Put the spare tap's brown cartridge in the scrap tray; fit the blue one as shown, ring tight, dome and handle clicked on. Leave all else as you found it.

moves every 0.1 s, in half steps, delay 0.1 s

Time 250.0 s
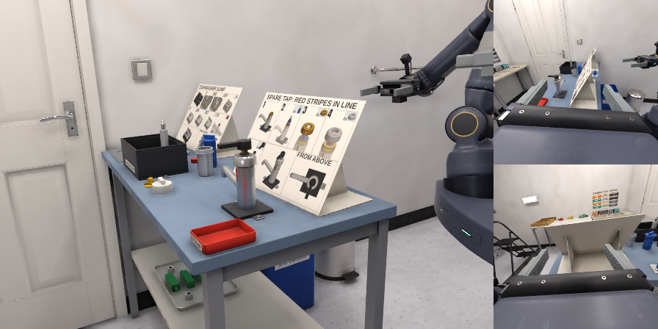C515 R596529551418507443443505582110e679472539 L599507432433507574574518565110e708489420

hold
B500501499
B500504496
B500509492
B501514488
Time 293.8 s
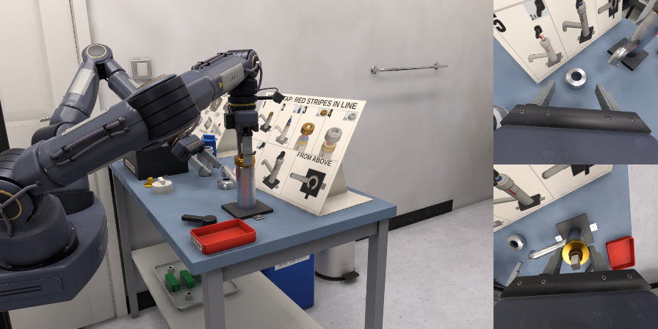C515 R496562486500600500524500403054e464518416 L471581538573565477471500404079e376498586

hold
R498500498500520500500
R498500498500564500500
R498498498500598500500e495486503
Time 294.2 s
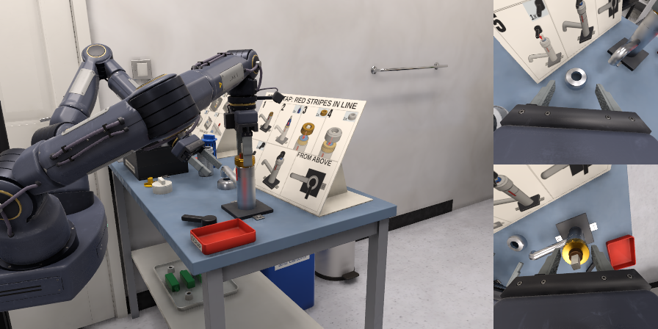C515 R495562486500600500512500401060e463517416 L471581538573565477471500404079e376498586

R498498498500610500500
R498498498500608500500
R498498498500610500500e491482504
R498498500500612500500
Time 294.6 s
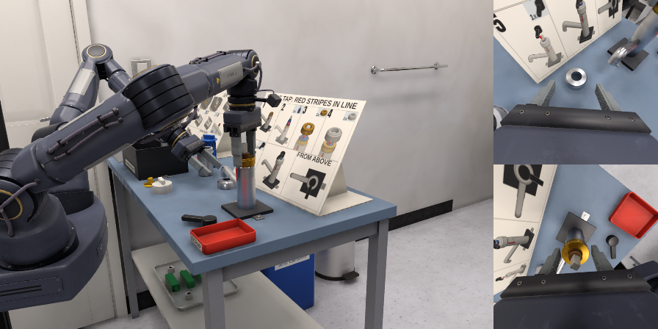C515 R495562486500600500445500416060e462513416 L471581538573565477471500404079e376498586

R498498498500608500500e493486504
R498498498500610500500
R498500498500610500500
R498498500500610500500e489482506
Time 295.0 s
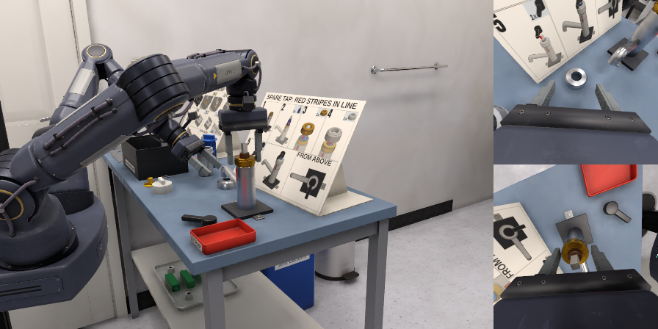C515 R495562486500600500400500495060e459508417 L471581538573565477471500404079e376498586

R498498498500610500500
R500498498500612500500
R498498498500610500500e489484508
R498498498500608500500
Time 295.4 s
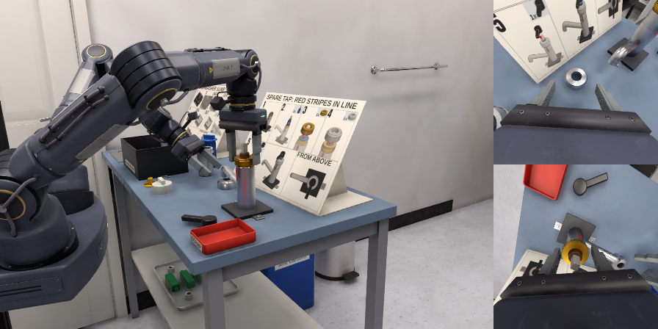C515 R495562486500600500429500570060e456504418 L471581538573565477471500404079e376498586

R498500498500610500500
R500498498500612500500e489484508
R500498498500612500500
R498500498500610500500
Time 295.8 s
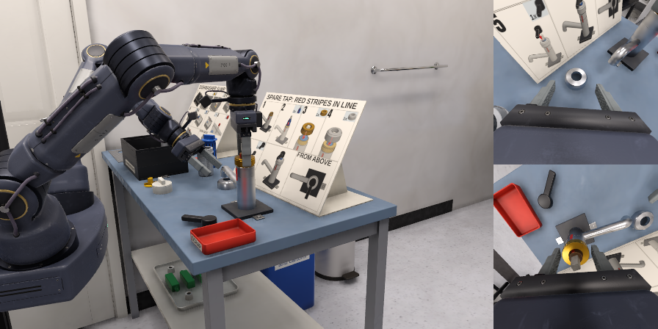C515 R495562486500600500504500600060e453500420 L471581538573565477471500404079e376498586

R498498498500608500500e488486511
R498498498500610500500
R500498498500608500500
R498498498500610498500e488486513
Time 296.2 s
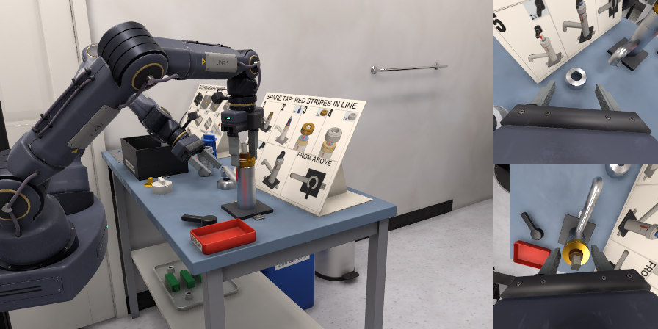C515 R495562486499600500576500565060e450496423 L471581538573565477471500404079e375498586

R498498500500610498500
R498500498500590500500
R498498498500546500500
hold
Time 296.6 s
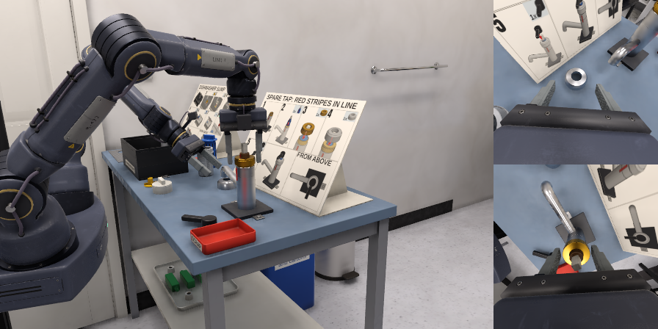C515 R495562486500600500600500500060e447494425 L471581538573565477471500404079e375498586

hold
R500498498500500500460
R500498498500500500460
R498498498500498500460
hold
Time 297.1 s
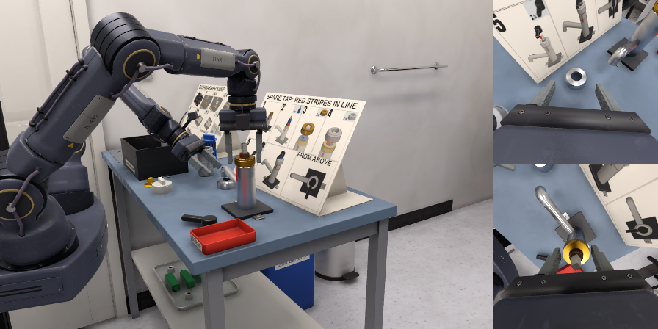C515 R495562486500600500600500498060e447494425 L471581538573565477471500404079e375498586

R498498498500500500460
R496498499500500500490
R496498499500496500490
R496498499500458500490
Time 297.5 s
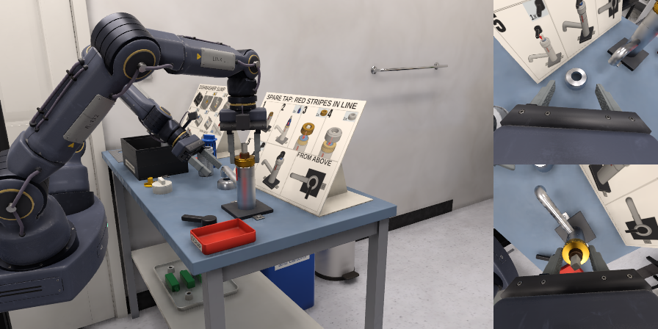C515 R496562486500600500600500499049e447494425 L472581538573565477471500404079e375498586

R496498499500414500500e516514489
R496498499500394500500
R496498499502388502500
R496498499502386502500e518522488
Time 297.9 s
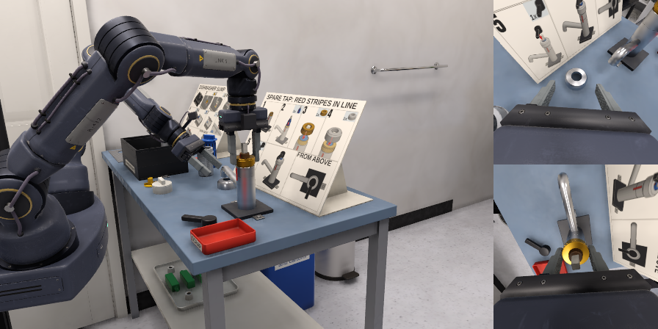C515 R496562486500600499588500547049e449495423 L472581538573565477471500404079e376498586

R496498499500386500500
R496498499500388500500
R496498499500388502500e518522490
R496498499500386502500
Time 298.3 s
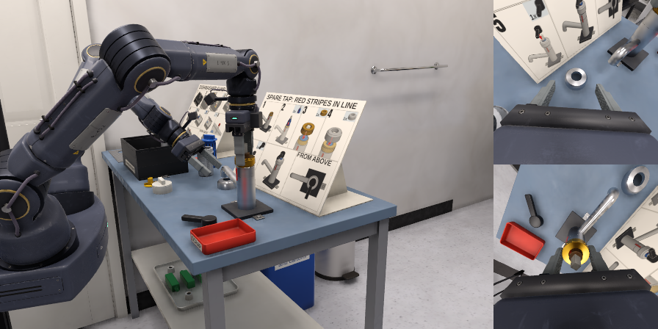C515 R496562486501600500525500597049e452499420 L471581538573565477471500404079e375498586

R496498499500388502500
R496498499500390500500e517524492
R496498499500390500500
R496498499500390502500
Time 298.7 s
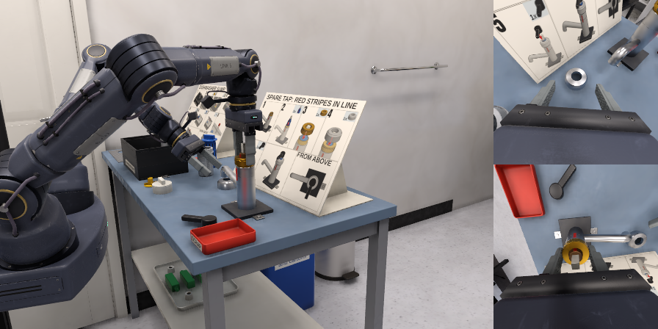C515 R496562486501600500444500583049e456503418 L471581538573565477471500404079e375498586

R496498499500386502500e516524497
R496498499500388500500
R496498499500388500500e516524497
R496498499500388502500
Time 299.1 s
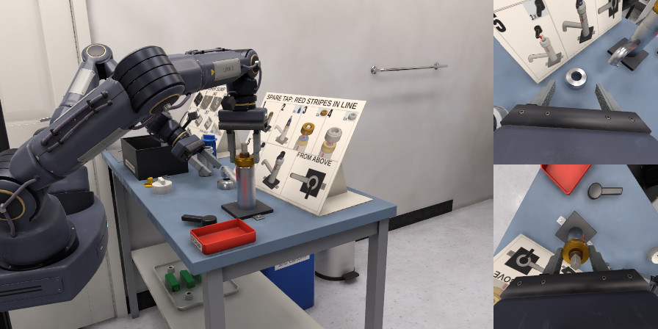C515 R496562486501600500401501516049e458508417 L471581538573565477471500404079e375498586

R496498499500392502500
R496498499500390500500e514524499
R496498499500388500500
R496498499500388502500
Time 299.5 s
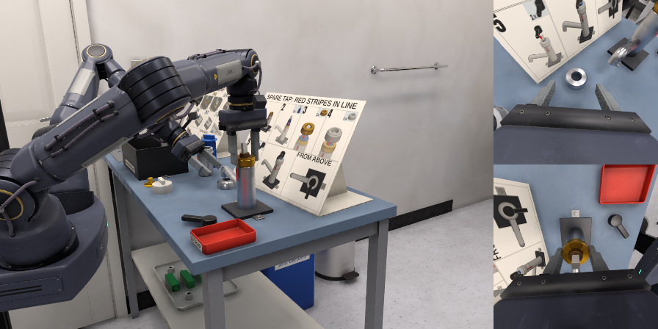C515 R496562486501600500421500438049e461512416 L471581538573565477471500404079e375498586

R496498499500388502500e513524502
R496498499500386502500
R496498499500394502500
R496498499500432500500
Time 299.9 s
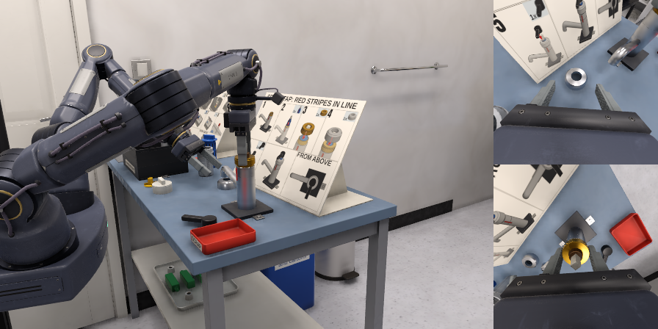C515 R496562486500600500494500400049e463516416 L472581538573565477471500404079e375498586

Re507512505
hold
hold
R496498499500500502511
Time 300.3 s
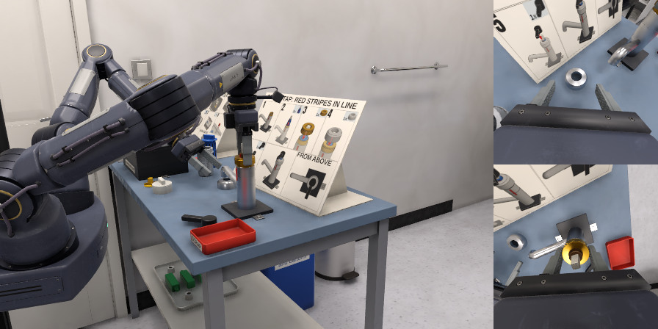C515 R496562486500600500524500403049e464518416 L472581538573565477471500404079e375498586

hold
hold
hold
R500500498500506500500
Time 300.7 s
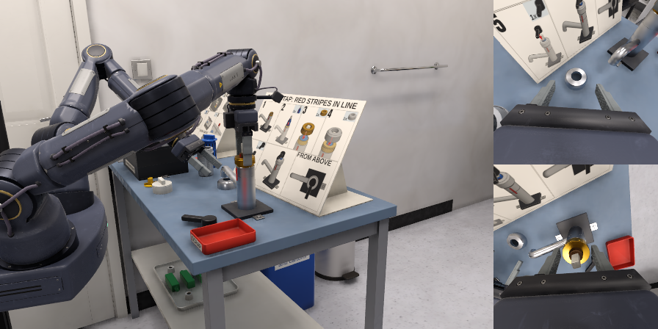C515 R495561486500600500524500403060e464518416 L471581538573565477471500404079e375498586

R500500498500542500500
R500498498500584500500
R498498498500606500500e493482504
R498498498500608500500
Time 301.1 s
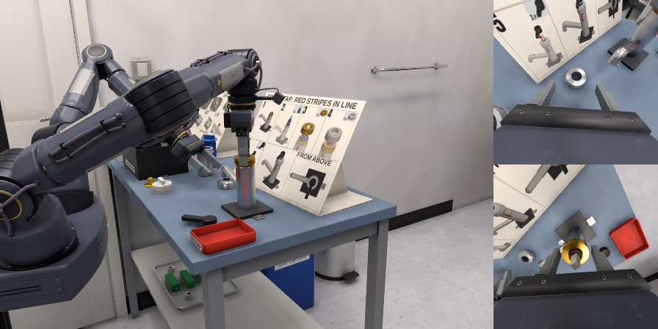C515 R495562486500600500483500401060e463516416 L471581538573565477471500404079e376498586

R498498498500612500500e493484504
R498498498498610500500
R498500500498610500500
R500498498500610500500e491482504
